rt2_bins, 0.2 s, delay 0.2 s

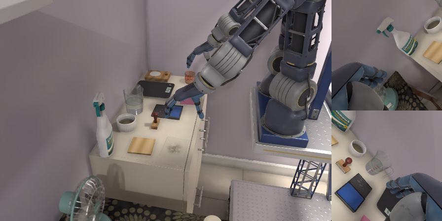R 551 -83 1065, 0 0 -100, 100 0 0, 81, tips 13 -10 103, 18 89 104, 3 90 105, -11 90 102. L 544 369 1111, 0 0 -100, -100 0 0, 81, tips 13 10 103, 18 -89 104, 3 -89 105, -11 -90 102. Camera 445 1056 1580, 19 -81 -55, -98 -22 0

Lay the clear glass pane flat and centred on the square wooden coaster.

0 128 128 144 128 128 128 0 128 128 128 128 128 128 128 128 128 128 128 128 128 128 144 128 128 128 0 128 128 128 128 128 128 128 128 128 128 128 128
